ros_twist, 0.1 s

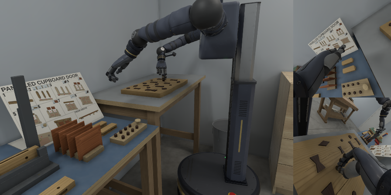R 390 -176 894, -1 3 -100, -24 97 3, 2, tips 15 38 123, 24 52 125, 6 57 124, -10 41 60, -22 41 54. L 467 385 973, 0 0 -100, -100 0 0, 0, tips 64 -96 80, 23 -81 105, 5 -84 111, -13 -78 106, -32 -69 91. Base. Camera 92 1173 1133, 30 -91 -27, -95 -30 -5

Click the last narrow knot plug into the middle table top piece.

right_twist: {linear: {x: 0.001, y: -0.004, z: -0.001}, angular: {x: 0.00, y: 0.00, z: 0.00}}
right_gripper: {position: 0.001}
right_thumb: {thumb_x: 0.000, thumb_y: 0.000, thumb_z: 0.000}
right_index: {index_x: 0.000, index_y: 0.000, index_z: 0.000}
right_middle: {middle_x: 0.000, middle_y: 0.000, middle_z: 0.000}
right_ring: {ring_x: 0.000, ring_y: 0.000, ring_z: 0.000}
right_little: {little_x: 0.000, little_y: 0.000, little_z: 0.000}
left_twist: {linear: {x: 0.000, y: 0.000, z: 0.000}, angular: {x: 0.00, y: 0.00, z: 0.00}}
left_gripper: {position: 0.000}
left_thumb: {thumb_x: 0.000, thumb_y: 0.000, thumb_z: 0.000}
left_index: {index_x: 0.000, index_y: 0.000, index_z: 0.000}
left_middle: {middle_x: 0.000, middle_y: 0.000, middle_z: 0.000}
left_ring: {ring_x: 0.000, ring_y: 0.000, ring_z: 0.000}
left_little: {little_x: 0.000, little_y: 0.000, little_z: 0.000}
cmd_vel: {linear: {x: 0.000, y: 0.000}, angular: {z: 0.00}}
